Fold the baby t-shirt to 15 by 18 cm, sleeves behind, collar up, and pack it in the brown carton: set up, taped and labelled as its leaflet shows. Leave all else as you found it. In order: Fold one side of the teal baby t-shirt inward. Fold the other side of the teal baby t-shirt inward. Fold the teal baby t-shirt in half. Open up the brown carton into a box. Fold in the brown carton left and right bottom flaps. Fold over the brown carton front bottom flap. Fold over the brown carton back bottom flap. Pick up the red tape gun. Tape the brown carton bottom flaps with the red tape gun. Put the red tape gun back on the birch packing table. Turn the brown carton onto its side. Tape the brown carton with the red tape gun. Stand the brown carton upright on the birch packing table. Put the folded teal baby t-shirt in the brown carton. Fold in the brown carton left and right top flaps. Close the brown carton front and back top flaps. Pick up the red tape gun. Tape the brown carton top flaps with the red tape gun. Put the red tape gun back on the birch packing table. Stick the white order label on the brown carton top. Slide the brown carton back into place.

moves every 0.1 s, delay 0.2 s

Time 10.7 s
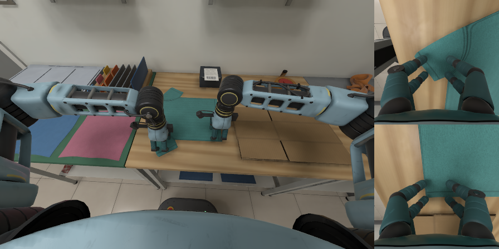C554 R531613322500600500506500600034t519474632i519525631m481525631r481475631e600550290 L476613311500600500506500600034t519525631i519475631m481475631r481525631e402547298 E503554

hold
R500502500 L500502499
R500506500 L500505499
R500510500 L500509499501499499500
R500512500 L500511500
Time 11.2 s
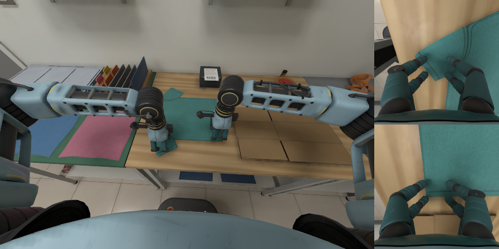C554 R531613322500600500506500600034t519474632i519525631m481525631r481475631e600550290 L476614311500600500506500600034t519525631i519475631m481475631r481525631e402547298 E503554

R500511500 L500511499
R500508499
R500505499 L500505499
R500504499
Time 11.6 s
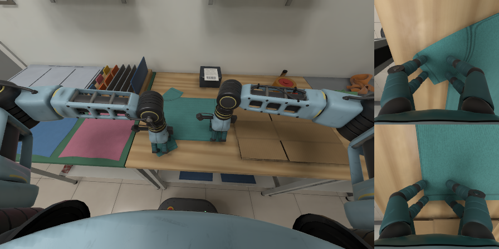C554 R531617323500600500506500600034t519474632i519525631m481525631r481475631e600551290 L476617311500600500506500600034t519525631i519475631m481475631r481525631e402548298 E503554

hold
R500503499
R500502499t500501499i500501500m500501500
hold
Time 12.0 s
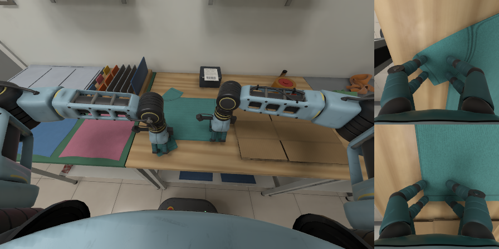C554 R531618323500600500506500600034t519475631i519525631m481525631r481475631e600552290 L476618311500600501506499600034t519525631i519475631m481475631r481525631e402549298 E503554

hold
Rr500499500
hold
hold
L500502499
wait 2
Rt500504500i500496500m500496500r500505500 Lt500495500i500505500m500504500r500495500
hold
Ri500495500m500496500 L500501500t500495500m500504500r500495500
Rt500504500i500496500m500496500r500505500 Lt500495500i500505500m500504500r500495500
Rt500504500i500496500m500496500r500505500 Lt500495500i500505500m500504500r500495500
Ri500496500m500496500r500505500 L500502499t500495500i500505500m500504500r500495500
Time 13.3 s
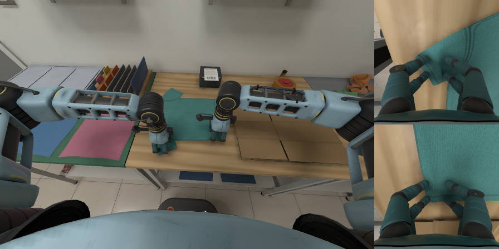C554 R531618323500600500506500600027t519479631i519522631m481522631r481479631e600552290 L476618311500600501506499600026t519521631i519479631m481478631r481521631e402549298 E503554

Rt500504500i500496500m500496500r500505500 Lt500495500i500505500m500504500r500495500
Rt500504500i500496500m500496500r500505500 Lt500495500i500505500m500504500r500495500
Rt500504500i500496500r500505500 Lt500495500i500505500m500504501r500495500
Rt500504500i500501500m500502500r500505500 L500501499t500495500i500505500m500498501r500495500
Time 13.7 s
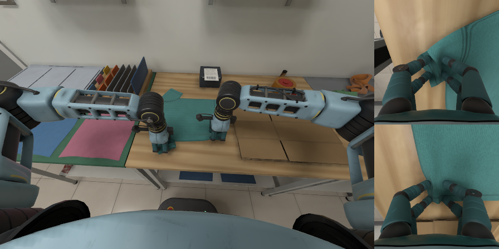C554 R531618323500600500506500600019t519483631i519518631m481518631r481484631e600552290 L476618311500600501506499600016t519516631i519484631m481482631r481516631e402549298 E503554

Rt500504500r500504500 Lt500495500i500505500r500495500
R501503499t500504500r500504500 L500502499t500495500i500505500m500497500r500495500
R501502499t500504500m500502501r500504500 Lt500495500i500505500r500495500
Rt500504500m500502501r500504500 Lt500494500i500505500r500495500
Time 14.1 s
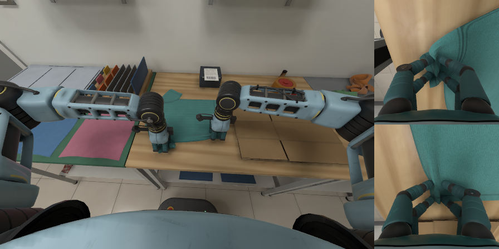C554 R531618323500600500506500600012t519488631i519516630m481517630r481490631e600552290 L476618311500600501506499600005t519510631i519489631m481484631r481511631e402549298 E503554

Rt500504500r500504500 Lt500499500i500506500r500495500
Rt500504500r500504500 L500502499t500499499i500502499r500494500
Rt500505500r500504500 Lr500494500
Rt500505500r500504500 Lt500487494i500517491m500514495r500486492
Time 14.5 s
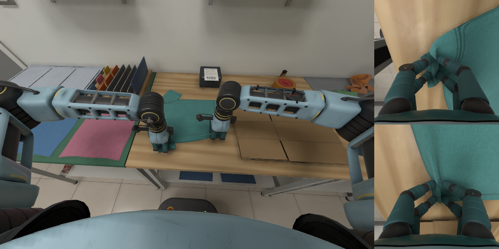C554 R531618323500600500506500600009t519492631i519517630m481518630r481494631e600552291 L476617311500600501506499600001t519508632i519490632m481482631r481506632e402549298 E503554

Rt500505500r500504500 Lt500478488i500531481m500529486r500474481
Rt500504498i500495499m500495499r500506497 L500501499t500471482i500540471m500537477r500467471
Rt500513492i500478491m500479491r500520487 Lr500467472
Rt500521485i500465481m500466481r500531476
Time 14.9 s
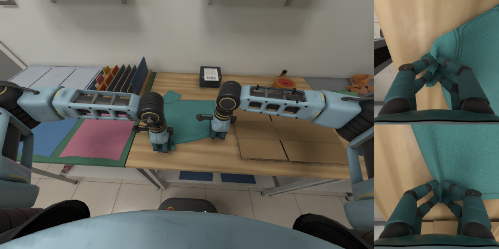C554 R531618323500600500506500600005t519497631i519518630m481518630r481497631e600552290 L476618311500600501506499600000t519507631i519491631m481485630r481501631e402549298 E503554

Rt500523484i500463477m500463477r500534472 L500502499
hold
R500502499m500464478
hold
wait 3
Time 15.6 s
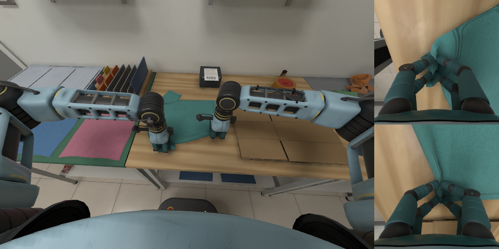C554 R531618323500600500506500600000t519499630i519515630m481516630r481500630e600552290 L476618311500600501505499600000t519507631i519491631m481485630r481501630e402549298 E503554

hold
R500503499
hold
R500502499
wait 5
R500500498 L500500499
R500498497 L499498499
R500496495 L499496498499501500500
R501495494499500500500 L499494496
R501495492 L500494494
R500496491 L500495494
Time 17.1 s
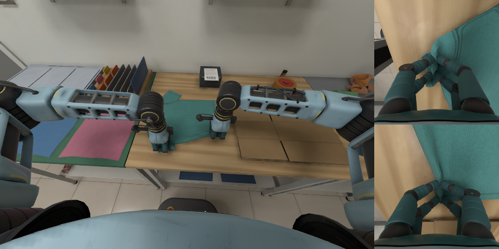C554 R531617322500600500506500600000t519499630i519515630m481516630r481500630e600552290 L476617311500600500506500600000t519507631i519491631m481485630r481501630e402549298 E503554

R500497489 L500497493
R500498489 L500498492
R500498487 L499498491
R500499486 L499499490
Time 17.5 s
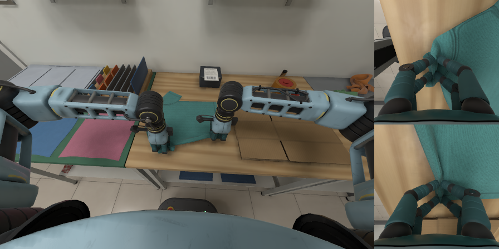C554 R531616319500600499506501600000t519499630i519515630m481516630r481500630e601551289 L476616309500600500506500600000t519507631i519491631m481485630r481501630e401548297 E503554

R500499487 L499499490
R500499489 L500500491
hold
R501500496
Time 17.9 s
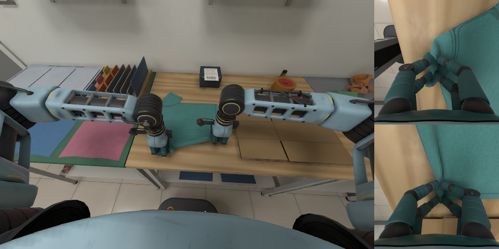C554 R531616315500600500506500600000t519499630i519515630m481516630r481500630e602551288 L476615306500600500506500600000t519507631i519491631m481485630r481501630e401548297 E503554

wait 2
L500499499
hold
R500499499 L500498500
R500498500498500500500 L500496501499500500500
R500496500497500500500 L500493504497500500500
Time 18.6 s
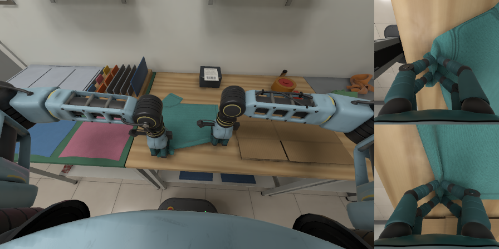C554 R531616314500600499506501600000t519499630i519515630m481516630r481500630e602552288 L476615305500600500506500600000t519507631i519491631m481485630r481501630e401548297 E503554

R500496501496500500500 L500490506496500501500
R499495501495500500500 L500489508495500501500
R499495502494500501500 L500488509494500501500
R500495503493500501500 L500488511493500500500
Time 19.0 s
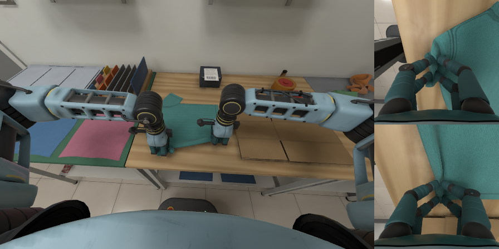C554 R531615314500600497506503600000t519499630i519515630m481516630r481500630e602551288 L476613306500600497506503600000t519507631i519491631m481485630r481501630e401548297 E503554

R501495504492500500500 L501489513492500500500
R501496505491500500500 L501489516491500500500
R500496505491500500500 L501490518491500501500
R500496505491500500500 L501491519491500501500
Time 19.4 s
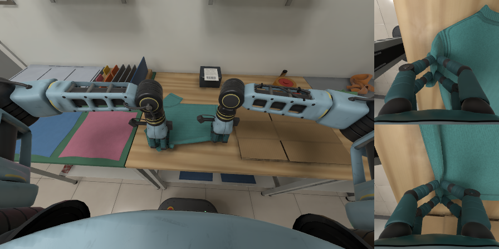C554 R531614315499599489506511599000t519499630i519515630m481516630r481500630e601551289 L476610310499599490506510599000t519507631i519491631m481485630r481501630e402547298 E503554

R500496505491501501500 L501493520491500501500
R501497505491500501500 L501494520490500500500
R500498505491500501500 L501496521490500500500
R500499505491500500500 L501498521490500500500
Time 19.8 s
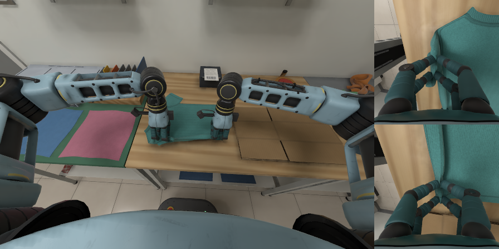C554 R531612317499598479506521598000t519499630i519515630m481515630r481500630e598552291 L476607316498598479506521598000t519507631i519491632m481485630r481501630e406547300 E503554

R500499506491500500500 L501500521491500501500
R500500506491500500500 L502502521491500501500i500540470
R501500506491500501500 L502504521491500501500
R500500506491500501500e489501506 L501506521491500501500
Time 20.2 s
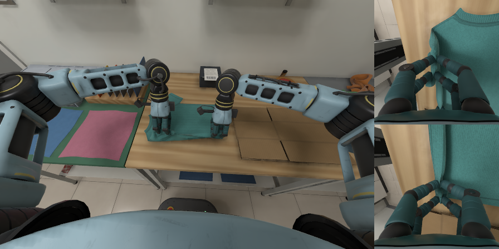C554 R531612319498595469506531595000t519499630i519515630m481515630r481500630e595553293 L477606323498595468506532594000t519507631i519491632m481485630r481501630e411548303 E503554

R501501506491500501500 L501507520491500500500
R500501506491500500500 L501509520492500500500
R501501506491500500500 L501509519492500500500
R500502506492500500500 L501510517492500501500
